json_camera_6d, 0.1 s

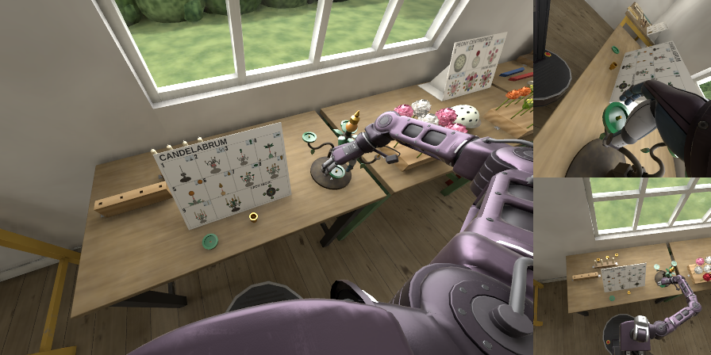R 239 -22 646, 1 53 85, -99 13 -7, 66, tips 13 0 104, 20 79 105, 5 79 105, -9 34 53, -18 33 48. Base. Camera 696, 0 -57 -82
{"arm": {"position": [0.239, -0.022, 0.646], "rotation": [0.150, 0.839, -0.523, -0.989, 0.131, -0.074], "gripper": 0.066, "thumb": [0.013, 0.000, 0.104], "index": [0.020, 0.079, 0.105], "middle": [0.005, 0.079, 0.105], "ring": [-0.009, 0.034, 0.053], "little": [-0.018, 0.033, 0.048]}, "base": [0.000, 0.000, 0.000]}

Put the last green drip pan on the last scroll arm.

{"arm": {"position": [0.240, -0.033, 0.630], "rotation": [0.150, 0.840, -0.522, -0.989, 0.131, -0.074], "gripper": 0.067, "thumb": [0.013, -0.001, 0.104], "index": [0.020, 0.079, 0.105], "middle": [0.005, 0.079, 0.105], "ring": [-0.009, 0.033, 0.055], "little": [-0.018, 0.033, 0.049]}, "base": [0.000, 0.000, 0.000]}
